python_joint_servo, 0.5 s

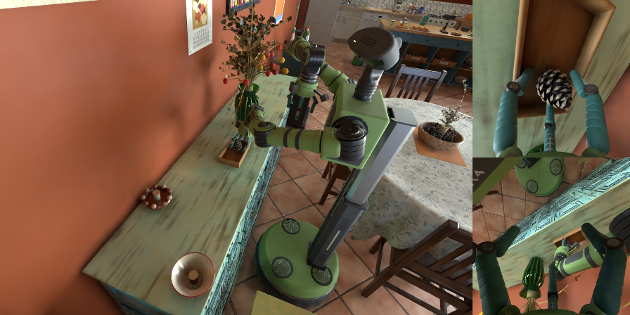R joints 115 15 -72 121 -57 97 -68, 256 -1 342, 0 0 -100, 0 100 0, 102. L joints 73 -5 -95 66 56 -86 31, 528 -53 33, 30 19 -93, 65 67 35, 68. Torso joints 819. Camera 238 922 830, 22 -73 -65, -94 -34 7
right.servo_j([1.999, 0.258, -1.256, 2.118, -0.993, 1.689, -1.180])
right.gripper.move(0.102)
left.servo_j([1.277, -0.093, -1.664, 1.155, 0.972, -1.507, 0.540])
left.gripper.move(0.068)
torso.move(0.819)

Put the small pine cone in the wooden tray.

right.servo_j([2.000, 0.258, -1.255, 2.118, -0.993, 1.689, -1.178])
left.servo_j([1.373, -0.042, -1.622, 1.347, 1.047, -1.631, 0.621])
left.gripper.move(0.102)
